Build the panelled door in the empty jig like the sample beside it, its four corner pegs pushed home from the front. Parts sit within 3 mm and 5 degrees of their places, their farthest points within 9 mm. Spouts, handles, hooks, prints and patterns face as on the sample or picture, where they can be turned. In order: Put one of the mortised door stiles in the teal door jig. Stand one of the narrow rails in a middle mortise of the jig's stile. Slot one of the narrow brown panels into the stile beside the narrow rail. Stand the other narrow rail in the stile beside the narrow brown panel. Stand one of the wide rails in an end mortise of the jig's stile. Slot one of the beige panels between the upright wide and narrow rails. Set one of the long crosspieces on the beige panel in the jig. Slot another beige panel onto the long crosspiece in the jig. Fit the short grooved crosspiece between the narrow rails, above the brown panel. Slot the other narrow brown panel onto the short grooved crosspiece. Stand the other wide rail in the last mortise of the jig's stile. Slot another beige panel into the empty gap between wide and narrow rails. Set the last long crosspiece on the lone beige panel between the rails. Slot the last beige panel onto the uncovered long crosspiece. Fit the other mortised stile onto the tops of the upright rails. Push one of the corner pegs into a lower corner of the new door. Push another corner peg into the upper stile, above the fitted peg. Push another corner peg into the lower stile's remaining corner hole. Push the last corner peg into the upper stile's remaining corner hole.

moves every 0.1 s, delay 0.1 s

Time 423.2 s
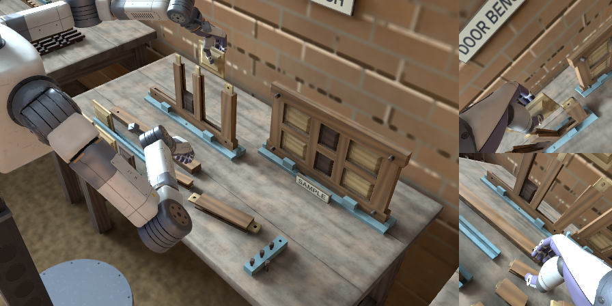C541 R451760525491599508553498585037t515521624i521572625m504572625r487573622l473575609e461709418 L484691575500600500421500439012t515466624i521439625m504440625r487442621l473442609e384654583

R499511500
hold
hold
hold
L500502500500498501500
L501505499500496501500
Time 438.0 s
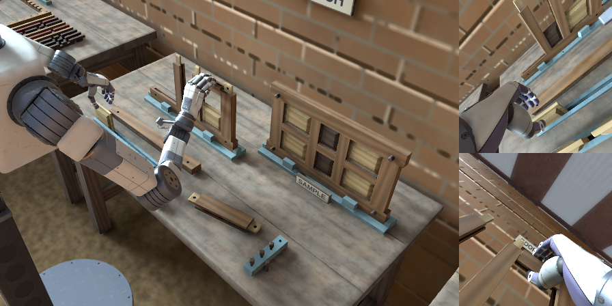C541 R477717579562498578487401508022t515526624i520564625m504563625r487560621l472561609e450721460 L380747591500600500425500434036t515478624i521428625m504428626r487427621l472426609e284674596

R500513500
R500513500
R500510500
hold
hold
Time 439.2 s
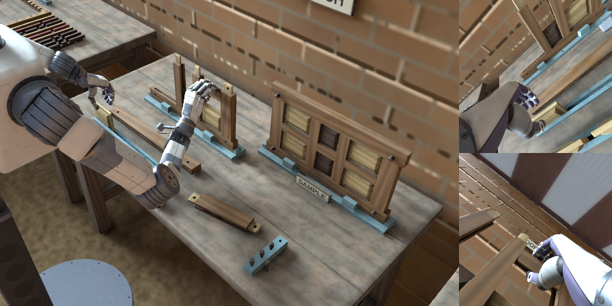C541 R477723579562498578487401508024t515524624i520564626m504563625r487561621l472561609e449722461 L380749591500600500425500434036t515478624i521428625m504428626r487427621l472426609e285674596

Rt500492500i500511500m500512500r500513500l499514500 L500522499
Rt500492500r501511500l500511500 L500523499
Rt500496500r500510500l500510500 L500523499
Rr500504500 L500520499
Rt500501500r500502500 L500515499
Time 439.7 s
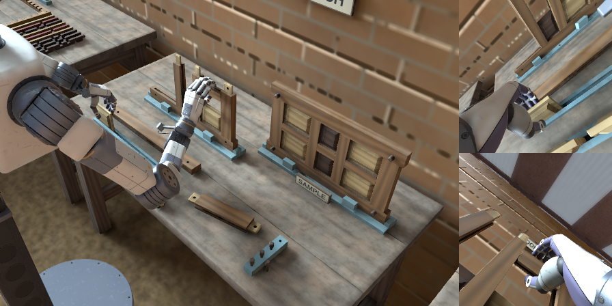C541 R477723579562498578487401508044t515517624i520575626m504575625r487575621l472576609e449722461 L380759591500600500425500434036t515478624i521428625m504428626r487427621l472426609e287678596

Rt500501500 L500510500
Rt500501500
Ri501500500 L500502500
hold
L500500500499500500500t500494500i500504500m500506500r500505500l500506500
hold
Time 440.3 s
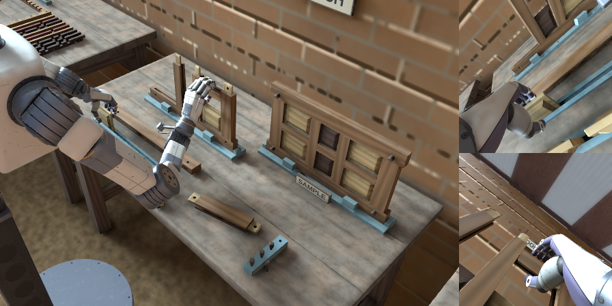C541 R477723579562498578487401508042t515518624i521576626m504575625r487576621l472577609e449722461 L380763591500600500425500434035t515478624i521428625m504428626r487427621l472426609e288681596

Li500504500m500506500r500505500l500505500
Lt500496500i500504500m500506500r500505500l500505500
Lt500496500i500504500m500506500r500505500l500505500
Lt500496500i500504500m500506500r500505500l500505500
Lt500496500i500504500m500506500r500505500l500504500
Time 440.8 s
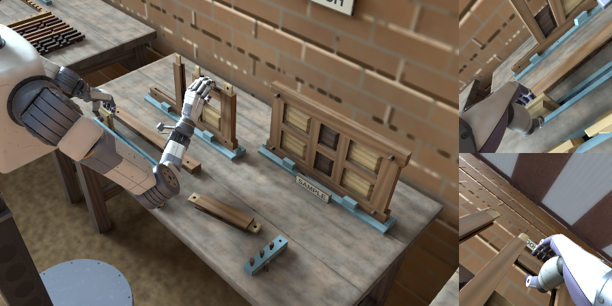C541 R477723579562498578487401508042t515518624i521576626m504575625r487576621l472577609e449722461 L380763591500600499425500434018t515470624i521435625m504438626r487436621l472435609e288681596

Lt500496500i500504500m500506499r500505500l500504500
Lt500501500i500504500m500500499r500505500l500504500
Li500505500r500505500l500504500
Li500505500r500505500l500504500
Lt500494499i500501500m501501500r500501500
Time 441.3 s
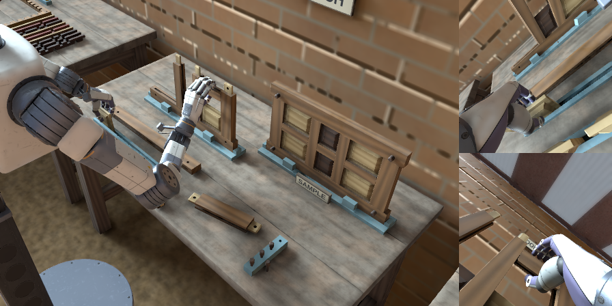C541 R477723579562498578487401508042t515518624i521576626m504575625r487576621l472577609e449722461 L380763591500600499425500434016t515471625i521441626m504440625r487443622l472442609e288681596

Lt501485496i500503498m501504499r500501500
Lt502478493i500506497m500505498r501502499
Lt502478493i500510496m500505498r501504498
Lm500506498r501505498
Lr500504498
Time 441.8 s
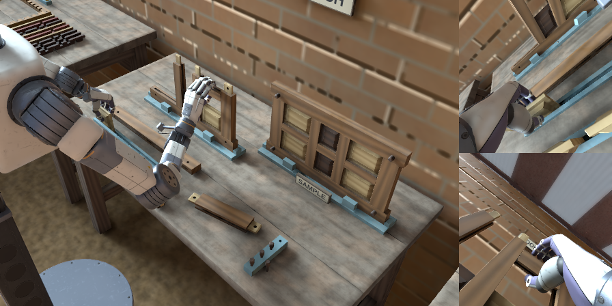C541 R477723579562498578487401508042t515518624i521576626m504575625r487576621l472577609e449722461 L380763591500600499425500434012t515468624i521441625m504441625r488443622l472444609e288681596

hold
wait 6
R497500497 L500495500
R493500493 L500489500
R487499487 L502479500
R482499481t500498500i500502500m500502500r500502500l500502500 L505471499
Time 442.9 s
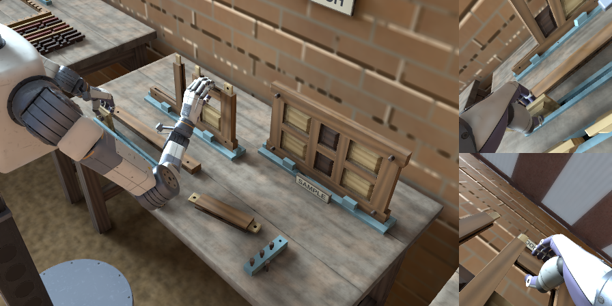C541 R476723578562498578487401508042t515518624i521576626m504575625r487576621l472577609e449722460 L380761591500600499425499434012t515468624i521441625m504442625r487443622l472444609e287680596

R479500477498501502500 L515465497
R479504475495501505500 L527464494e520498510
R482508476491501510500 L540464491
R485512476487500513500 L547467490t500481493i499511496r501503499
R486514476485500515500 L551467490
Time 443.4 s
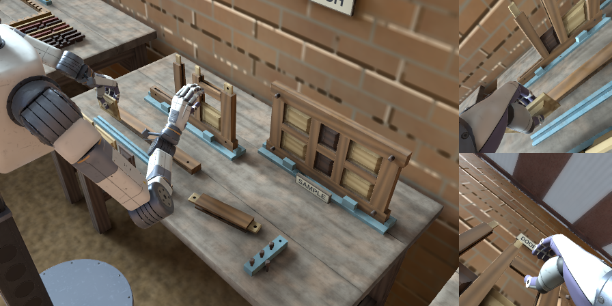C541 R467724568563507577494401514046t515516624i521577626m504577625r487577621l472579610e446726446 L389746589500600499425500434012t516468624i521440625m504442625r487444621l472444609e293678599

R486514476485501515500 L550467490
R486514476486501515500 L550466489
R486514476486501515500 L551466489e558499505
R487514477485501515500 L551467490501500500500e558494503
R487514477485501515500 L551467490
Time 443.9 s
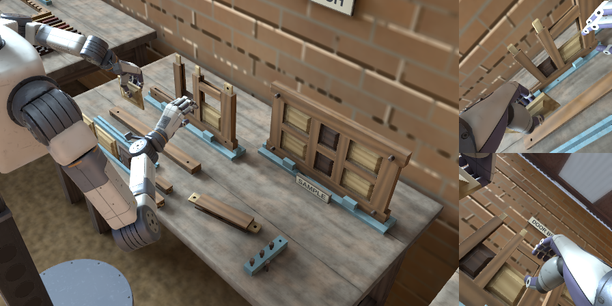C541 R460732555558541571518409538046t515516624i521577626m504577625r487577621l472579610e439728430 L414729584500600499425499434012t516468624i521440625m504442625r488444622l472444609e319681604

R488514477485500515500 L550467489
R488515477485500516500 L550467489
R488515477485501516500 L551467490
R487515477485501516500 L551467490t499481493m501506497
R487516477484501515500 L550467490e551480485
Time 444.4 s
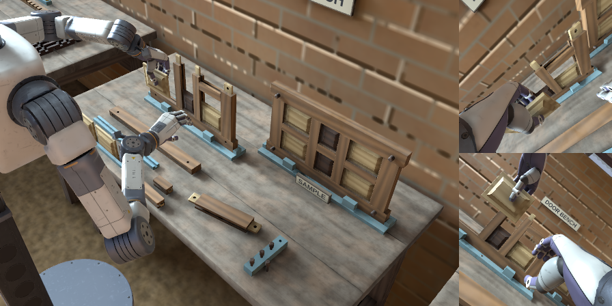C541 R454740544544571556540430559046t515516624i521577626m504577625r487577621l472579610e438726420 L439713579500600500425500434012t516468624i521440625m504442625r488444622l472444609e347677602

R487516478485501515500 L550466489e548477483
R488516478485501516500 L550467489e547475480
R488516478485501516500 L550467489
R488516478484500516500 L550468491
R488516478485500515500e512493499 L547471492
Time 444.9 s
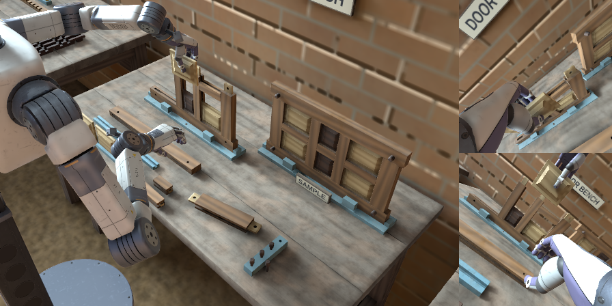C541 R447749532523591534556459572046t515516624i521577626m504577625r487577621l472579610e442723416 L464697575499600500425499434012t516468624i521440625m505442625r488444622l472444609e371666593

R489516478485501515500e512493499 L541481497
R489517479486501515500 L533492502
R490519482487501513500 L521502506
R492520486489500510500 L512506507
R496518492494500506500 L504505505
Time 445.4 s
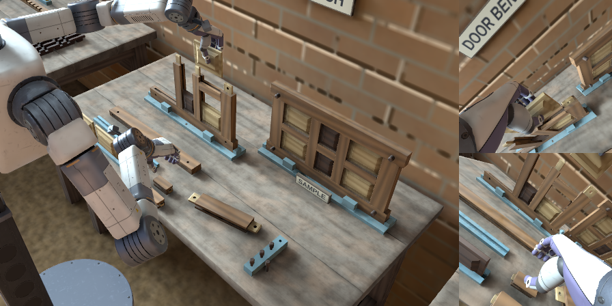C541 R441758520500599510562492578046t515516624i521577626m504577625r487577621l472579610e446720415 L482690574499600500425499434012t516468624i521440625m505442625r488444622l472444609e385659582

R499514497 L501502503
R500509499 Lt498481494
R499503500500500500500
hold
hold
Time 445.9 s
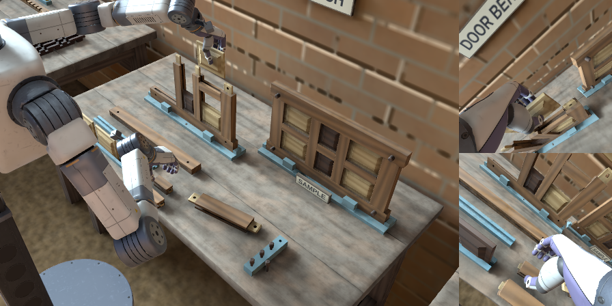C541 R439764518495600505562500578046t515516624i521577626m504577625r487577621l472579610e446720415 L483691575500600500425500434012t516468624i521441625m505442625r488444622l472444609e386660581

hold
L501501500499503502500
L502503500497505503500
L502509501497505503500
L501516501
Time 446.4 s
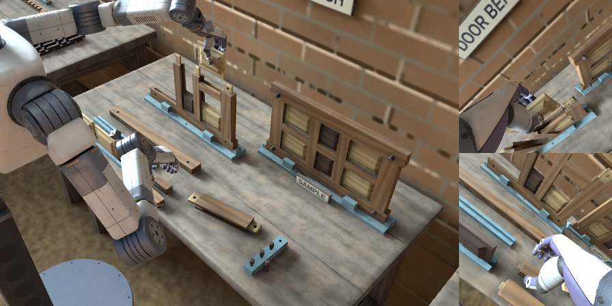C541 R439764518495600505562500578046t515516624i521577626m504577625r487577621l472579610e446720415 L484692575497600498422497437012t516468625i521441625m505442625r488444622l472444609e386660581

L500520500
L500519500
L500514500
L500509500
L499505500
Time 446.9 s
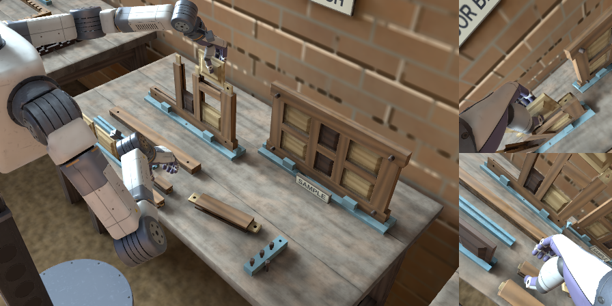C541 R439764518495600505562500578046t515516624i521577626m504577625r487577621l472579610e446720415 L484700575496600497422495438012t516468625i521441625m505442625r488444622l472444609e386664581

hold
hold
L500499500500501500500
hold
hold
